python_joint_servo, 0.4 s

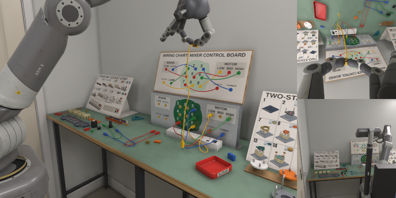R joints 42 30 34 42 -33 111 -143, 685 -190 459, 42 23 -88, -10 97 21, 4, tips 0 -16 158, 30 126 156, 0 12 160, -30 126 155. Torso joints 670. Base. Camera 47 -651 416, 65 73 -22, 75 -66 -1
arm.servo_j([0.736, 0.521, 0.593, 0.740, -0.576, 1.937, -2.502])
arm.gripper.move(0.004)
arm.move_thumb(0.000, -0.016, 0.158)
arm.move_index(0.030, 0.126, 0.156)
arm.move_middle(0.000, 0.012, 0.160)
arm.move_ring(-0.030, 0.126, 0.155)
torso.move(0.670)
base.move(0.000, 0.000, 0.000)

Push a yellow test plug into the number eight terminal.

arm.servo_j([0.884, 0.434, 0.683, 0.991, -0.441, 1.729, -2.450])
arm.gripper.move(0.000)
arm.move_thumb(0.000, -0.002, 0.149)
arm.move_index(0.030, 0.125, 0.156)
arm.move_middle(0.000, -0.010, 0.146)
